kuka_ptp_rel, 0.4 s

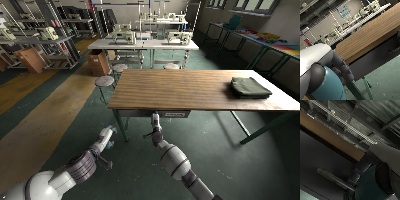R joints 26 13 -36 86 -80 -36 96, 736 -39 707, 77 -2 -64, 64 -2 77, 0, tips 21 46 152, 29 60 152, 6 64 151. L joints 0 56 -23 140 -17 -55 66, 468 240 844, 38 -2 -92, -92 4 -38, 43, tips 22 -26 153, 30 -90 154, 6 -90 154. Torso joints 501. Base. Head 0 45. Camera 183 0 1471, 71 0 -71, 0 -100 0

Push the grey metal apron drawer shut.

R: PTP_REL {A1 -0.24, A2 0.01, A3 -0.07, A4 0.18, A5 -0.17, A6 -0.13, A7 0.04}
R: GRIP(19.8)
R: SET_thumb({thumb_x -1.9, thumb_y -26.7, thumb_z 6.2})
R: SET_index({index_x 0.2, index_y 24.2, index_z 4.2})
R: SET_middle({middle_x -1.0, middle_y 11.1, middle_z 1.5})
